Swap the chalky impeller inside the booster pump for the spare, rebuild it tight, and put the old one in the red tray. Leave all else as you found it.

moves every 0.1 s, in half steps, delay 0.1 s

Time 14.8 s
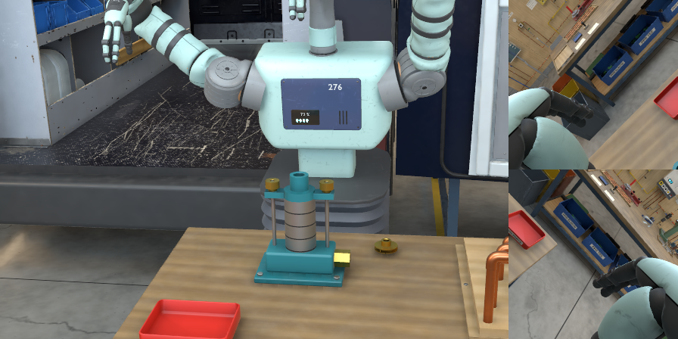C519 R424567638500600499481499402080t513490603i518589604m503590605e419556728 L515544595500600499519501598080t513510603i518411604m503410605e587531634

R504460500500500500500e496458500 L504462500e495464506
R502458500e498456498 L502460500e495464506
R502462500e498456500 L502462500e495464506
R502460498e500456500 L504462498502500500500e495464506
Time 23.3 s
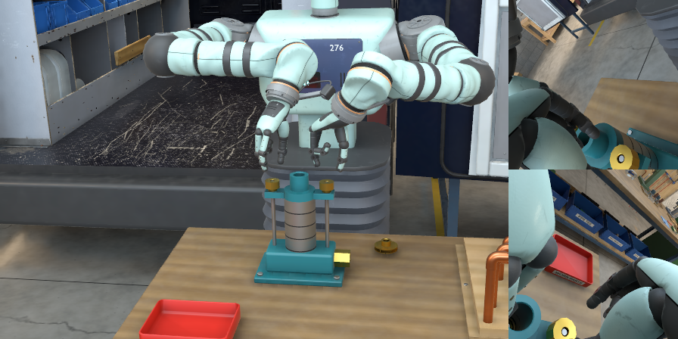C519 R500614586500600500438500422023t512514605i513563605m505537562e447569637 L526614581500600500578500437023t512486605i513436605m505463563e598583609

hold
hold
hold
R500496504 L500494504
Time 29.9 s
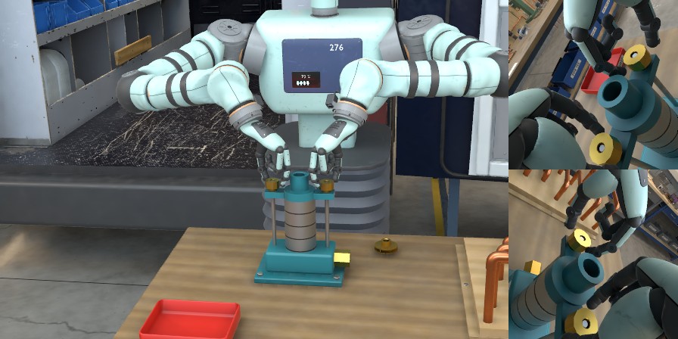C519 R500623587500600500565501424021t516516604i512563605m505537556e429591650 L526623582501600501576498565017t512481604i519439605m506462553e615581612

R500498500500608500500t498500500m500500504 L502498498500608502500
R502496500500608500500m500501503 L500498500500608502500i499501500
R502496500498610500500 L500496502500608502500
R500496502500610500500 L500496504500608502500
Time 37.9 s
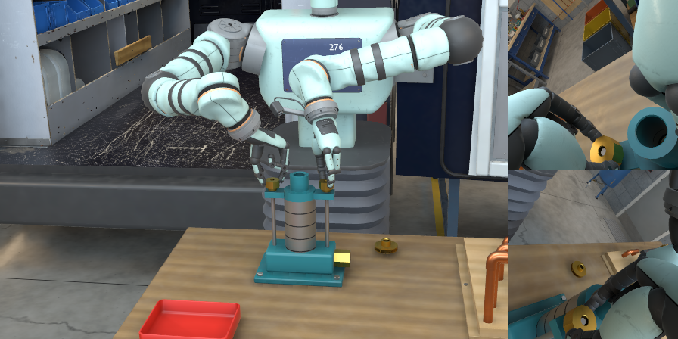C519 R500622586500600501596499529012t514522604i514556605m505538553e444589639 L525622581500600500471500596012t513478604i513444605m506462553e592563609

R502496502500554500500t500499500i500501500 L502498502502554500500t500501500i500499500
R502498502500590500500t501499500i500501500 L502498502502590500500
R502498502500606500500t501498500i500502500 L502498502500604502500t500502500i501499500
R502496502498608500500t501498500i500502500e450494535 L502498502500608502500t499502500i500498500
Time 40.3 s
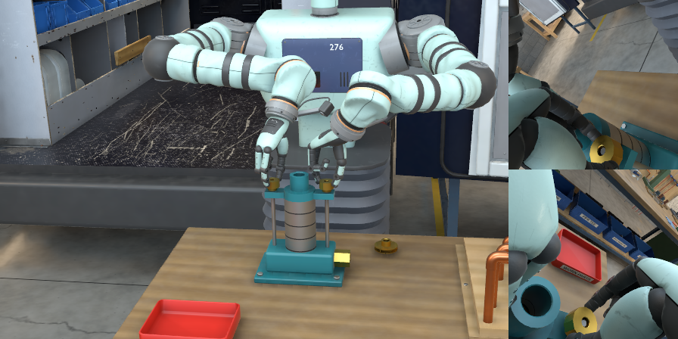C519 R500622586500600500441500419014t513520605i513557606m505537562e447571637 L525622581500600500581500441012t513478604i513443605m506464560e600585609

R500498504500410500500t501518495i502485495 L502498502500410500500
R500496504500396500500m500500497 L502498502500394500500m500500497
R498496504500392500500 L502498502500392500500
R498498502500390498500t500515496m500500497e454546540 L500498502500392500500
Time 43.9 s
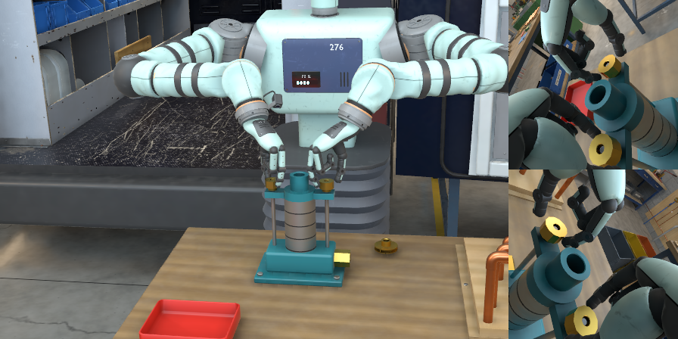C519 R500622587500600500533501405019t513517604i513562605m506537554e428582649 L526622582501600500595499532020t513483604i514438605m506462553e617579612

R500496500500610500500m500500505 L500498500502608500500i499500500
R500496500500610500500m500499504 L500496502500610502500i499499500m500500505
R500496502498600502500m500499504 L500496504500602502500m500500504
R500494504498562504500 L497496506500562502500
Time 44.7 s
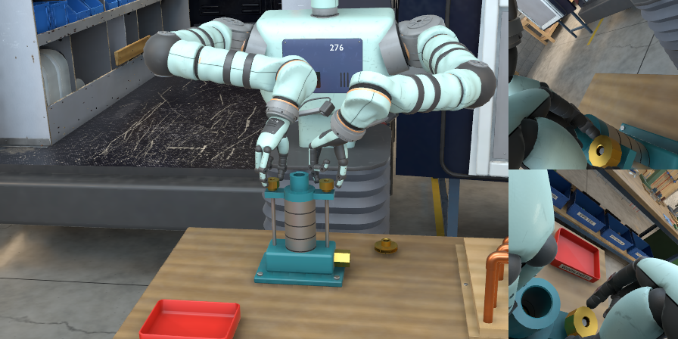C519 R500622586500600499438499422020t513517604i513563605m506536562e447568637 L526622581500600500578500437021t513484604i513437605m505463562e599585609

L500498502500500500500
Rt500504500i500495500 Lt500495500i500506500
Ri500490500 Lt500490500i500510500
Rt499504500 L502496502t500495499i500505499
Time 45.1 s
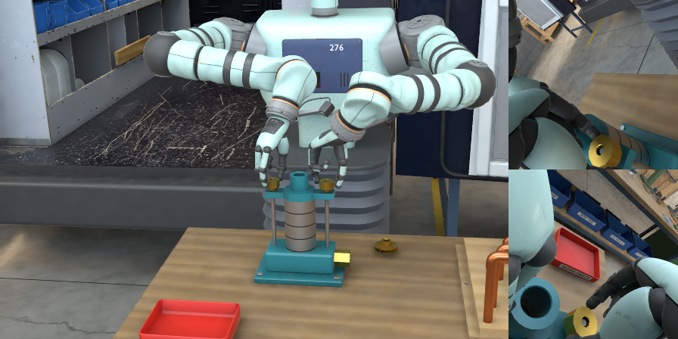C519 R500622586500600499438500422018t513518604i513560605m506536562e447568637 L526623581500600500578500437018t513482604i513439606m505463562e599585609

Rt499504500i500495500 L502496502500498500500t501492498i501509497m500500498
R500498502500496500500t499500500i500498499 L502498502500494500500t501488496i502515495m500500497
R502498504500490500500t500506499i501492498m500500499 L502496502500490500500t501487497
R502498504500466500500t501512497i502487496m500500497 L502496502500466500500t501487497i502515496m500500497
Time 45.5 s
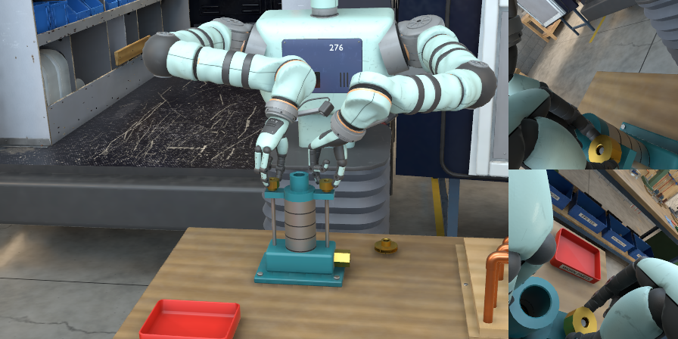C519 R500622586500600500439500420014t513520605i513557605m506536562e447569637 L526623581500600500580500440012t513477603i513442605m505463560e600585609

R502498504502426500500t501516496i502483495 L502496502500426498500m500500497
R502496504500400498500m500500497 L502496502500400498500i502515496
R500496504500394498500i503482494m500500497 L502496502498392500500m500500497
R500498502500392500500 L502496502498392502500
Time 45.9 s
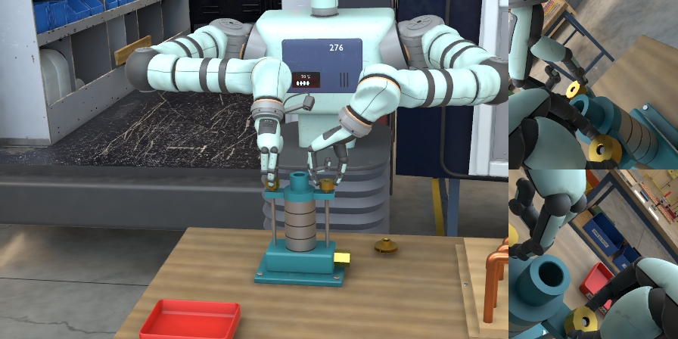C519 R500622586500600501494501400012t514522604i512556605m506537559e436577642 L526623581502600500600498494011t513477604i513442605m505463557e611584611

R500498502500392500500m500500497 L502496502500392502500
R500496502498392498500 L502496502500392502500m500500498
R500498502500392498500 L502496502498392502500
R500498502500392498500m500500498 L502496502498392500500
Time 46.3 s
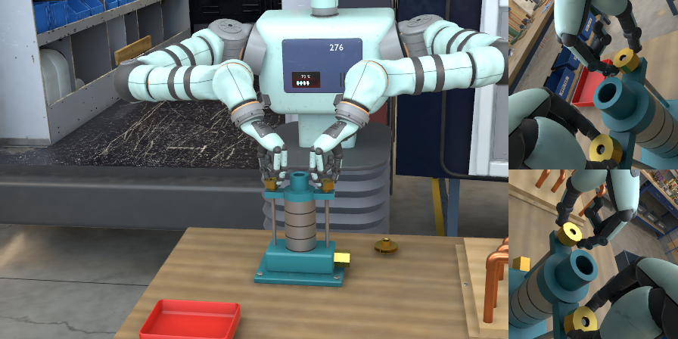C519 R500622586499600500569501428012t514522604i512556605m506537556e428585649 L526623582501600501572499569011t513477604i513442605m505463554e616575612

R500496502500392498500 L502496500500392500500m500499499
R500496500502392498500 L502496500500392500500
R500496500502392500500t499514496m500501498 L500496502498392500500t500492498i501510498m500499499
R502496502500416500500 L502496500498416500500t500496499i501505499
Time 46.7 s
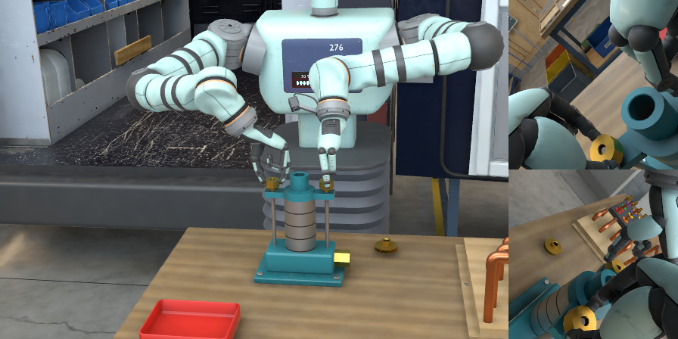C519 R500622586500600500600500502012t515522604i512556605m506537554e435589644 L526622582500600501498499600012t513478604i513443605m505462553e602567609

R502496502500460500500 L502496500498460500500t500495499
Li500504499
L502496502
Lm500500501
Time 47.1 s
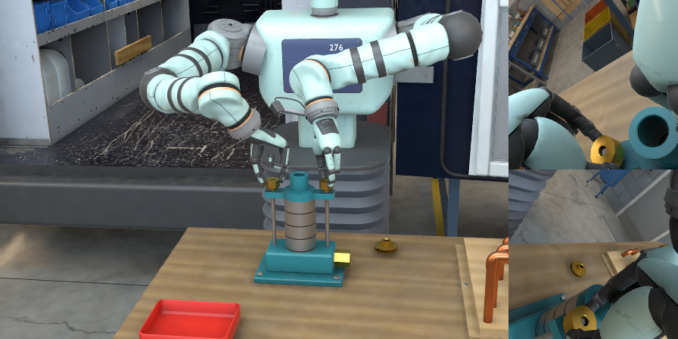C519 R500622586500600500596500529012t515522604i512556605m506538553e443588639 L526622581500600500470500596014t512479604i513443605m505462553e592561609

R500496502500502500500t499507498i502491498 L502496502500504500500t501497499i500502499
R500496502500508500500t499500500i500499500 L502498502500508500500t500500499i501500500m500500499
R500498502500534500500t500499500i500501500 L502498502500534500500t500501500i501499500m500500499
R500498502500574502500t500498500i499501500 L500498502502574500500t500502500i501498500
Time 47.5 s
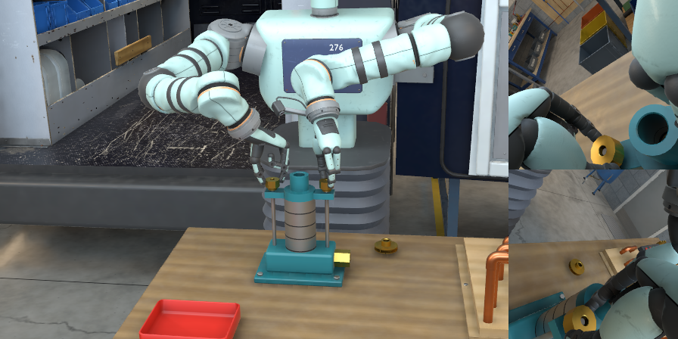C519 R500622586500600500597500523014t514521604i513557606m506538553e443588640 L526622581500600500477500597015t512480604i513443605m505462553e592561609

R502498502500600502500t501498500i500501500 L502498502500600500500t500502500i500498500
R502496502500608498500t501497500i500502500 L504496502500608502500t500503500i500497500
R502496504500610498500t499496500i500504499m500499504e459482530 L502496502500608502500t500503500m500500501
R502496504500608498500m500500505 L502498502500608502500m500501502
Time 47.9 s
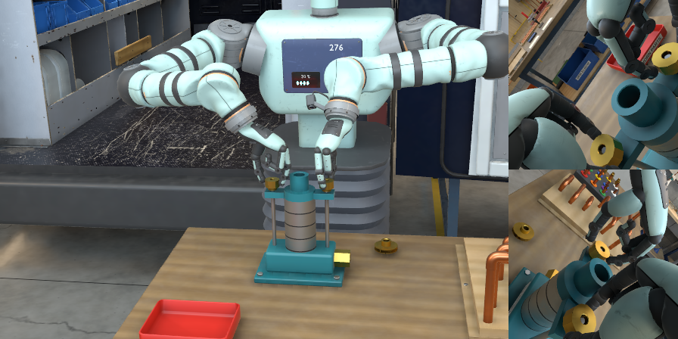C519 R500622586499600501581501442018t515518604i512560605m506537553e428586649 L526622582501600501558499582020t512483604i514439605m505462553e613573611

R502496502498608498500i500502500m499500506 L502498502500608502500m500501504
R502498502500608500500t499499500m499500505 L500498500500608502500i499499500m500501506
R502498500500608500500m500500504 L500498498502608502500
R500496500498608500500m500500502 L500496500502608502500m500500504
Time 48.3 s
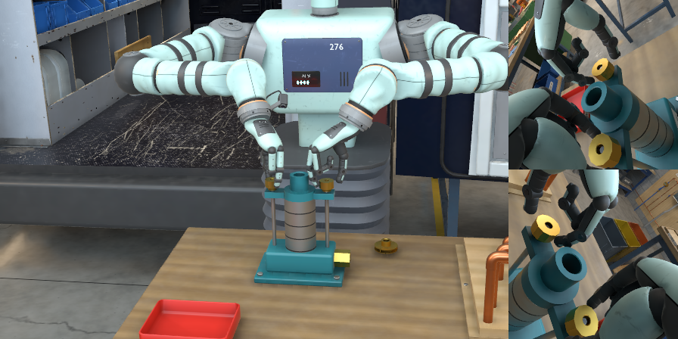C519 R500622587500600501523501403021t514516604i512563605m505537560e429580648 L526622581501600500597499523021t512484604i513438605m505463557e617578612

R500496500498610500500m500500502 L500496502500610502500m500500503
R500496502500610500500 L500498504500610502500
R500494502500584502500 L498496504500584502500m500500502
R500494502500540504500 L500496504498540500500
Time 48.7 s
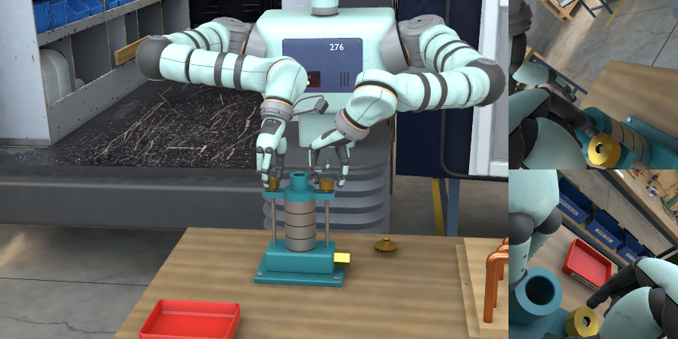C519 R500622586501600499445500416021t513516604i512563605m505537562e443571639 L526623581499600501584501445021t512484604i513438605m505464561e604584609

L499496506
hold
hold
hold
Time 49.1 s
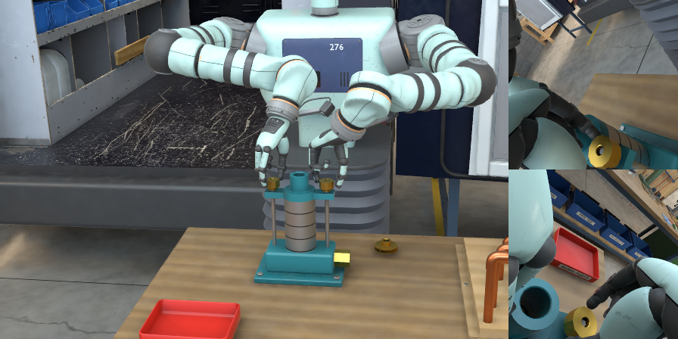C519 R500622586500600499437499422021t513516604i512563605m505537562e448567637 L526622581500600500578500437021t512484604i513438605m505464562e599584609

R500498502
L500498502
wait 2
Rt499505500i500494500 Lt500495500i500505500
Rt499510500 L500498502500498500500t500490500i500510500
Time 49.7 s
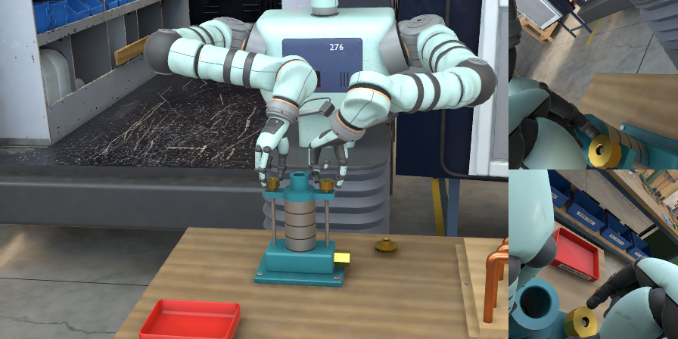C519 R500622586500600500437499422021t513516604i512563605m505537562e448567637 L526622581500600500578500437021t512484604i513438605m505464562e599584609

R500498502500498498500t499505500i500494500 Lt500496500i500503500
Rt500499500i500494500 L500498502500498500500t501493498i501507498m500500498
R500498502500494500500t501503499i501495499 L500498502500494500500t501489497i502513496m500500497
R500498502500482500500t501510498i502489497m500500498 L500496502500482500500t502487496i502514496
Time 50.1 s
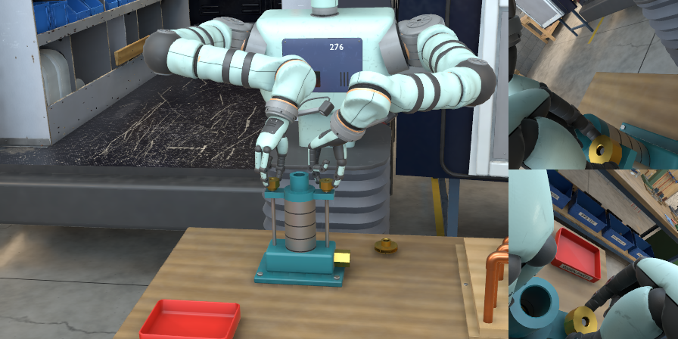C519 R500622586500600500439500420015t513520605i512557606m505537562e447568637 L525623581500600500580500439012t513478604i513443605m505463560e600584609

R502498504500446500500t501517496i502484495m500500497 L502496502500446498500t502486496i502514496m500500497
R502496504500410500500t500517495i502485495 L502496502500410498500m500500497
R500496504500396500500t500517495i502484495m500500497 L502496502498396500500t501487497i501515496
R498498504500392500500 L502496502498392502500m500500497
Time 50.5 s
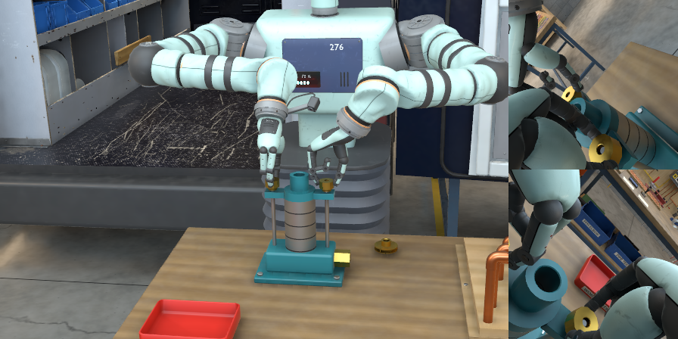C519 R500622586500600501483501401012t514522604i512556605m505537559e438574641 L526623581502600500599499483011t513477603i514443605m505463557e609584610

R498498502500392500500i503483495m500500497 L502496502500392502500
R498496502500392498500 L502496502500392502500
R498496502500392498500 L500498502500392500500m500499498
R498498500498392498500m500500498 L500496502500392500500
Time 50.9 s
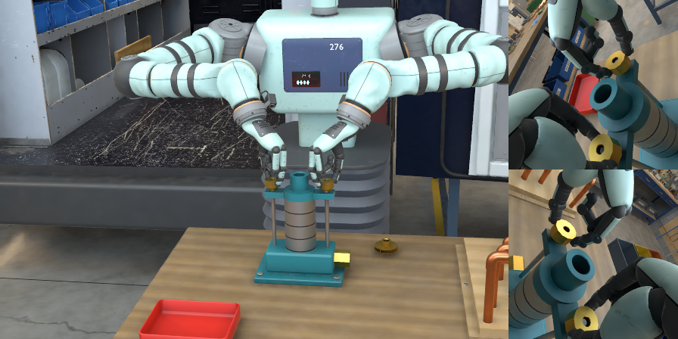C519 R500622587499600501561501421012t514523604i513557606m505537556e428582649 L526623582501600501579499561011t513477604i513442605m505463555e617575612

R500498500500392498500 L500496500498392500500
R500496500502392498500 L500498500498392500500
R500496500502392498500m500501498 L502496500498392500500
R502496500500398498500 L502496500498398500500
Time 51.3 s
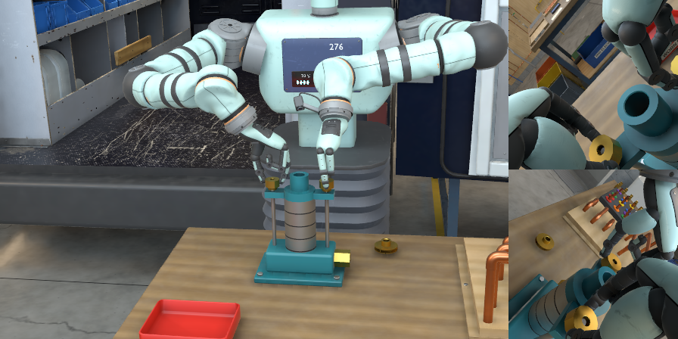C519 R500622587500600500600500491012t514523604i513557606m505537554e433587646 L525622582500600501508499600012t513477604i513443605m505462553e604566609

R502496500500436500500 L502496500498438500500
L502496502498480500500
Rt498515496i502482494 L502496502500496500500t502485495i502513496m500500499
R502496500500500500500
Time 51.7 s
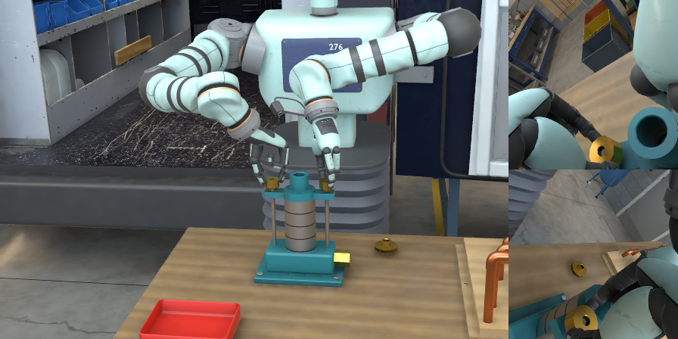C519 R500622586500600500596500530012t515523604i513557606m505538553e443587639 L525622581500600500471500596012t512478604i513444605m505462553e591560609

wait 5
L504496500
hold
hold
R502498502500500500500t497515495
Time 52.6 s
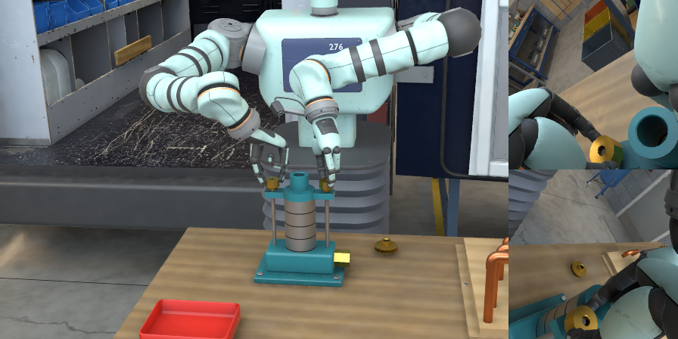C519 R500622586501600500595499530012t515523604i513557606m505538553e443587639 L525622581500600500471500596012t513478604i513444605m505462552e591560609

hold
hold
hold
R502496498500506502500t498513496i502485495 L502496500500506500500t501487497i502511497
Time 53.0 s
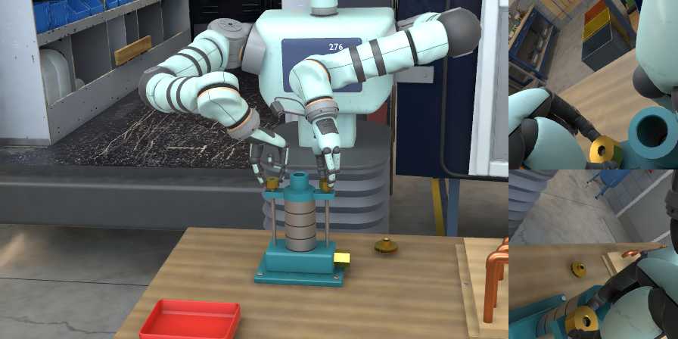C519 R500622587501600500595499530012t514522604i513557606m505538553e443587640 L525622581500600500471500596012t513478604i513444605m505462552e591560609

R502496498502520502500t499505499i501493499 L502496500500518500500t501495499i501505499
R502498500502554502500t500499500i500501500 L502496502500554500500t500501500i500499500
R502498500500590500500 L502496502500590500500
R502498500500606500500t500498500i499501500 L502496502500604502500t499502500i500498500
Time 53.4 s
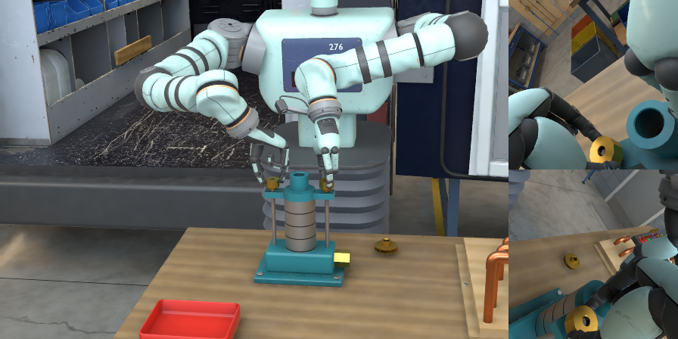C519 R500622586499600500600501501014t513521604i513558606m505538553e435588644 L525622581501600500500500600014t514479604i513442605m505462552e602566609

R502496502500610500500t500498500i500502500 L502498502500608502500t499502500i500498500
R502496504500610498500t500496500i500504500 L502498502500610500500t499503500i500497500
R502496504498608498500t500495500i500504500m500499504 L502496502500610500500m500500501
R502496502498608500500t500497500m500498506 L502496502502608502500t500502500m500501502
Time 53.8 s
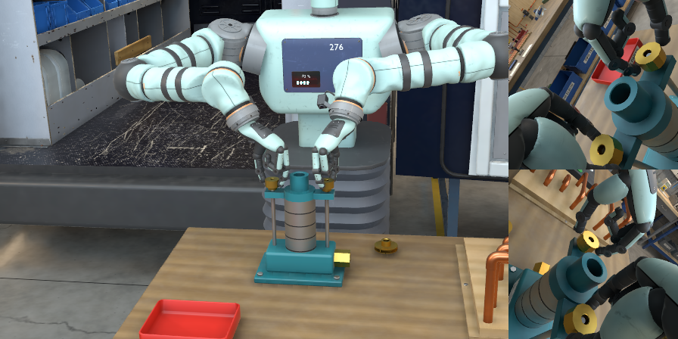C519 R500622586500600501568501426019t513518604i513561606m505538553e427580649 L526622581502600500574499568018t513482604i513440605m505462552e616574612

R502496500500608500500m500499506 L502498500502608502500m500501503
R502496500500608500500m500500505 L500498500502608502500m500501504
R500496500498608500500m500500504 L498496500500608502500
R500496502498610500500m500500503 L498496502500610502500
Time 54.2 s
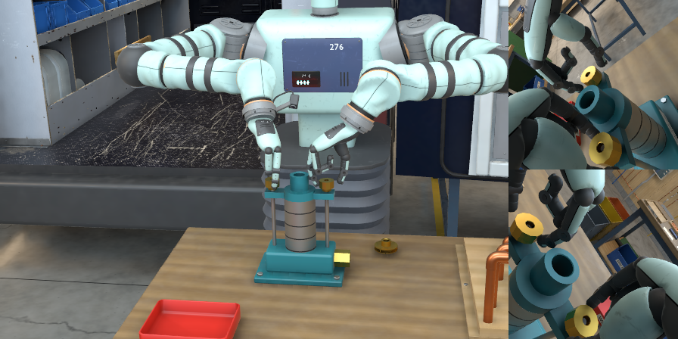C519 R500622586500600501502501400021t513516604i513563606m505536559e433575645 L526622581501600500600499502020t513483604i513438605m505464555e614580611

R500496502500602502500 L499496506500602502500
R500494502500562504500 L499496506500562502500
R502494504500522502500 L500496504500520500500
Lm500500501
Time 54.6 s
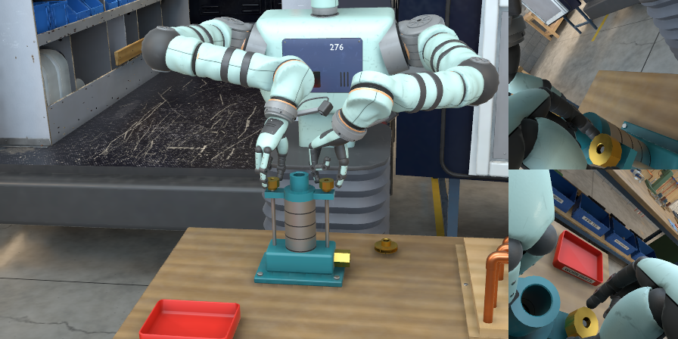C519 R500622586500600499438499422021t513516604i513563606m505536562e448565637 L526622581499600501578501438020t513483604i513438605m505464557e599583609

hold
Li500499500
Lm500500502
Rt500505500i500493499 Lt500495500i500504500m500500505
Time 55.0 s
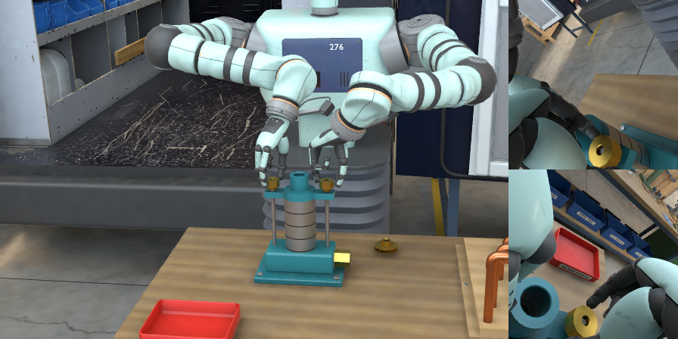C519 R500622586500600499437500422021t513516604i513563606m505536562e448565637 L526622581500600500578500437020t513483604i513438605m505464558e599583609

Rt500510500 Lt500491500i500509500m500500504
R500498502500498500500t500507500 Lt500498500i500503500
Ri500495500 Lt500495499i501506498m500499499
R500496502500496500500i501496499 L502498502500496500500t501490497i502512496m500500497
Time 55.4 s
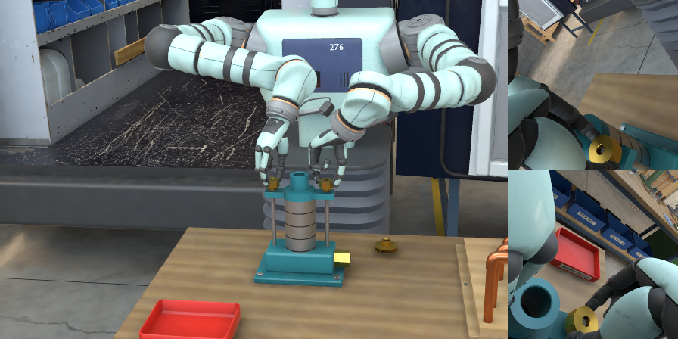C519 R500622586500600500438500422013t513521605i513558605m505536562e448565637 L526622581500600500578500438014t513479604i512440606m505464562e599583609

R500496502500490500500t500509498i501491498m500500498 L500498502500490500500t501487497i502514496
R500498502500466500500t501515495i502485495m500500497 L500496502500464500500t501490497i502512497m500500497
R500498504500428500500t501516495 L502496502498426498500t500493498i501509498m500500497
R500496504500402500500t501517495i503484495m500500497 L502496502498402498500t501494499i501508499
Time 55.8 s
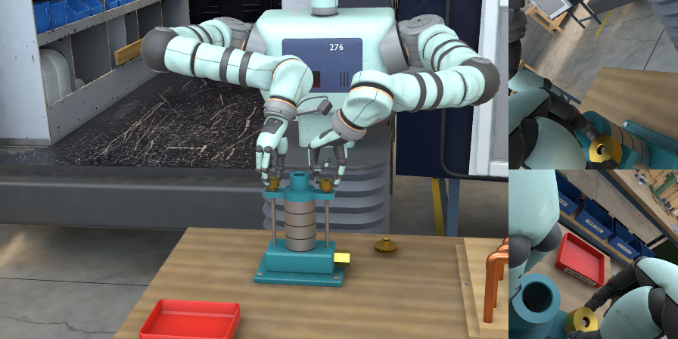C519 R500622586500600500448500414012t513522605i513556605m505536561e445567638 L526622581500600500586500449012t513477604i513442605m505464559e603584609

R500498502500392500500m500500497 L502496502500392502500t501493499i501510498m500500497
R500498502500390500500 L502496502500392502500t501491498i501512497
R500496502500390498500m500500497 L502498502500392502500t502489497i501513497m500500498
R500498502500392498500 L502498502500392502500m500500498
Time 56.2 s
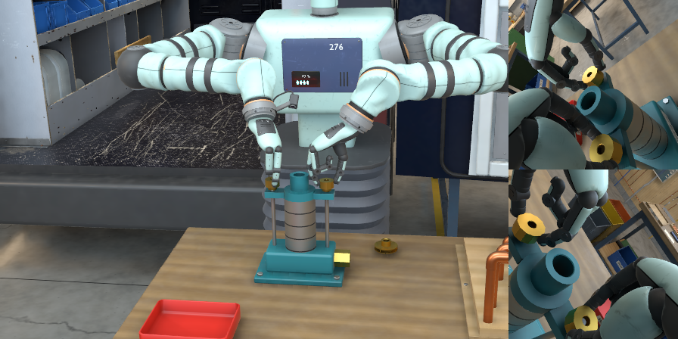C519 R500622586499600501524501403011t514522604i514557605m505536557e430578647 L526622581501600500597499524012t513477604i513442605m505463556e616577612

R500498502500392498500 L502496502500392502500t502486496i502516496
R500498500500392498500m500500498 L500498502500392500500m500499498
R500496500500392498500 L500498500500392500500
R502496500500392498500 L500496500500392500500
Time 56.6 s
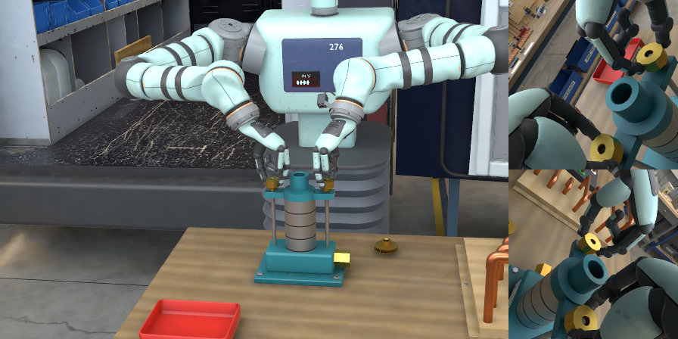C519 R500622586499600500588501452011t514523604i514557605m505536555e429584648 L526622582500600501548499588011t513477604i514443605m505463553e611568611

R502498500500392498500 L500498502500392500500
R502496502500416498500t499515495m500501499 L502496502498416500500
R502496502500460500500 L502496500498460500500
hold
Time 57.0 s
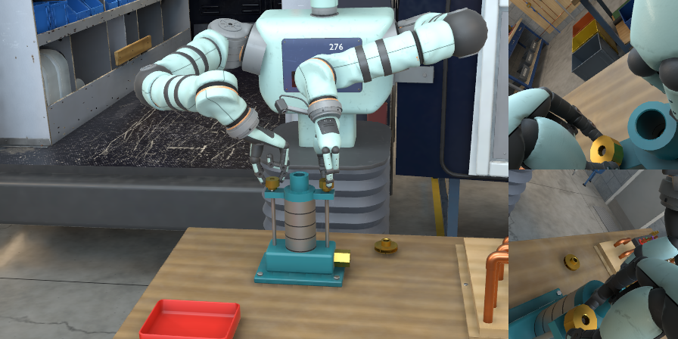C519 R500622586501600500597499525011t514523604i514557605m505537554e442586640 L526622581500600500475500597012t512478604i514444605m505463553e593559609

R504496502500498502500 L502496502500498500500i501512496
Lt504483495
Lt503485496i500510497
R502496502500502500500t500508498i501492498 L502498502500504500500t502492499i500505499
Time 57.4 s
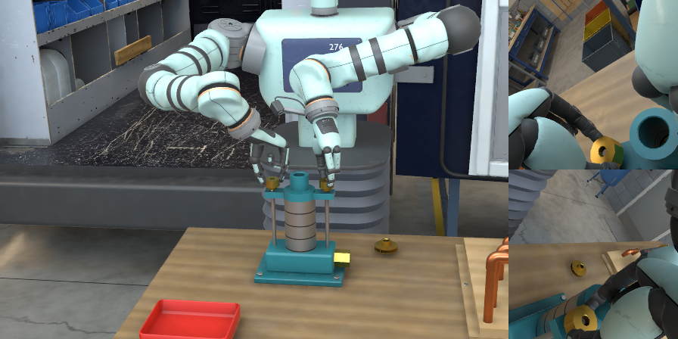C519 R500622586500600500596500530012t514523604i514557605m505537553e443586639 L526622581500600500471500596013t512479604i514444605m505463553e591558610

R502496500500508500500t500500501i500500501 L502498502500508500500t499500500i501500500
R502498500500534500500t500499500i500501500 L502498502502534500500t500501500i501500500
R502498502500574500500t500499500i500501500 L502498502502574500500t500502500i501499500
R502498502500600500500t500498499i500502499 L502498502500600500500t500502500i501499500
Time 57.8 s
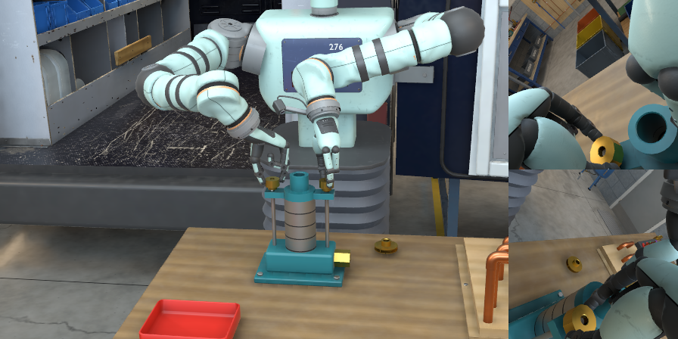C519 R500622586500600500598500518014t514521605i514558606m505537553e440586641 L525622581500600500483500599015t512480604i514443605m505463553e594560609

R502496504500608500500t500498500i500502500 L504498502500606502500t499503500i500498500e586548508
R502496504500608500500t500497500i500503500 L504498502500608502500t500503500i500497500
R502496504500606498500t500497500m500499503e481468514 L502496502500610502500
R500496502500608498500m500500505 L502496502500608502500
